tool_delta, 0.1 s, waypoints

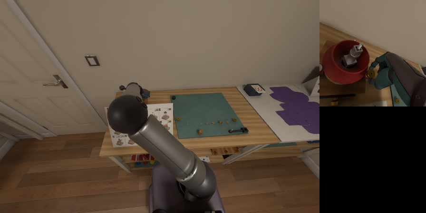R -128 599 576, 0 100 1, 30 0 95, 10, tips 10 29 124, 21 63 125, 7 45 69, -10 41 62, -22 41 56. Base. Camera 759, 0 76 65, 100 0 0

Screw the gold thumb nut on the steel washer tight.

R500500499500500500490t509513496i497488496m500500499r500500500l501500500 B500500500
